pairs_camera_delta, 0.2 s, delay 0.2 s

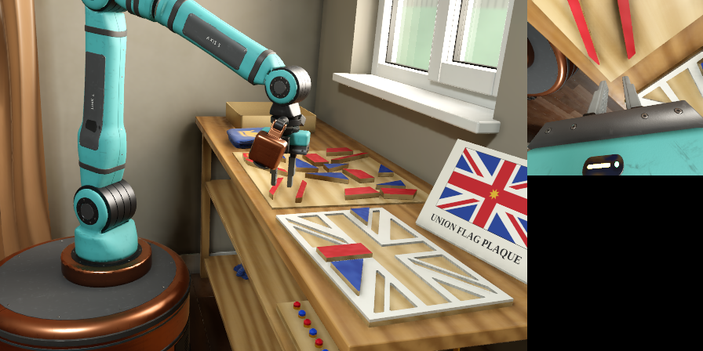R 43 12 1256, -5 96 29, 98 11 -19, 27. Camera 1202, 5 -95 -30

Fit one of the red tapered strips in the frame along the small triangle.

position x=-19 y=-2 z=+59 rotation rx=+0.4 ry=-0.1 rz=+0.1
